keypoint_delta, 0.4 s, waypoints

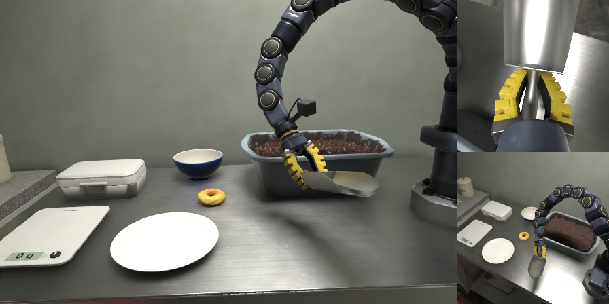R 150 211 532, 38 74 -55, -92 23 -32, 10. Camera 330, -1 28 96, 100 4 0

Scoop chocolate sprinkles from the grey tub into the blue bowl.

R519434526454516489467512506
